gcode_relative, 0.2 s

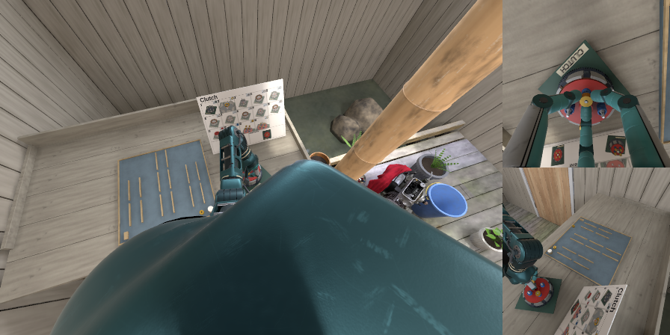R 311 -340 94, 0 0 -100, 99 11 0, 18, tips 0 -17 152, 15 9 152, -15 9 152. Base. Head -53 63. Camera 69 -51 885, 28 -36 -89, -79 -61 0

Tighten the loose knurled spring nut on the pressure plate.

G91 G1 X-0.3 Y0.3 Z-0.2 A0.0 B0.0 C19.2 S20.8
M100 (thumb) 0.0 -2.5 1.0
M100 (index) 0.9 1.5 0.3
M100 (middle) -1.4 1.2 0.0
